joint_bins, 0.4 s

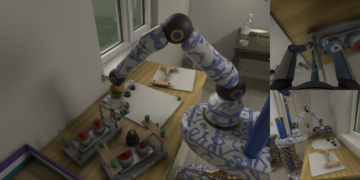R joints -31 38 -16 102 21 35 -33, 534 172 98, 11 8 -99, 81 57 14, 16, tips 0 -14 147, 14 8 147, -15 8 147. Torso joints 592. Base. Camera 102 694 744, 41 -71 -58, -88 -47 -5

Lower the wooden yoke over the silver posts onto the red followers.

122 104 119 120 115 160 141 66 128 124 128 131 130 128 127 129 128 128 128 128 128
